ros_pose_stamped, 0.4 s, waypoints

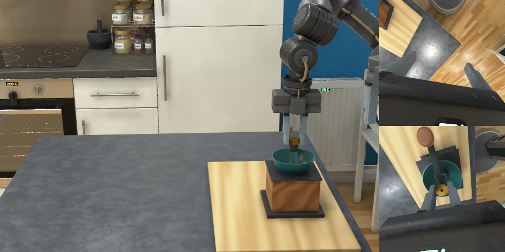R 406 -342 1103, 0 0 -100, -89 46 0, 26. L 457 26 1259, 0 0 -100, 0 100 0, 110. Camera 1205 770 1623, -40 -85 -34, -90 43 -2
right_pose: {position: {x: 0.4060, y: -0.3419, z: 1.1025}, orientation: {x: -0.521, y: 0.853, z: -0.002, w: 0.001}}
right_gripper: {position: 0.0259}
left_pose: {position: {x: 0.4567, y: 0.0259, z: 1.2586}, orientation: {x: 0.000, y: -1.000, z: 0.000, w: 0.000}}
left_gripper: {position: 0.1100}

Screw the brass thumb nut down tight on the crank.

right_pose: {position: {x: 0.4056, y: -0.3412, z: 1.1013}, orientation: {x: -0.113, y: 0.994, z: -0.002, w: 0.005}}
right_gripper: {position: 0.0000}
left_pose: {position: {x: 0.4567, y: 0.0261, z: 1.2590}, orientation: {x: 0.000, y: -1.000, z: 0.000, w: 0.000}}
